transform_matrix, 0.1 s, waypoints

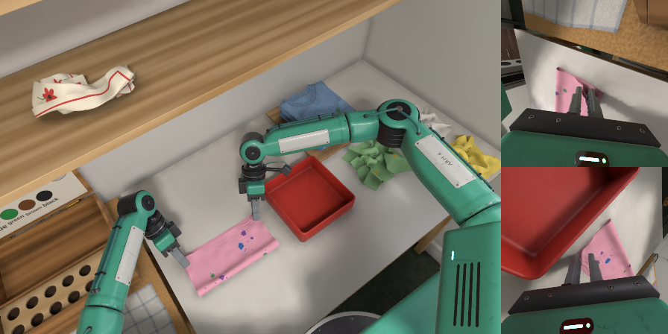R 561 63 30, -42 28 -86, -78 38 50, 16. L 551 305 28, -55 -16 -82, 83 4 -56, 12. Base. Camera 134 279 938, 52 -26 -81, -53 -84 -7
right matrix: -0.466 -0.779 -0.420 0.561 -0.883 0.376 0.281 0.063 -0.061 0.502 -0.863 0.030; gripper: 0.016
left matrix: -0.124 0.828 -0.547 0.551 0.986 0.042 -0.160 0.305 -0.109 -0.559 -0.822 0.028; gripper: 0.012
base: 0.000 0.000 0.000

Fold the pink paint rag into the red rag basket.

right matrix: -0.467 -0.779 -0.418 0.571 -0.882 0.376 0.284 0.057 -0.064 0.501 -0.863 0.049; gripper: 0.032
left matrix: -0.125 0.830 -0.544 0.563 0.986 0.045 -0.158 0.308 -0.106 -0.556 -0.824 0.045; gripper: 0.028
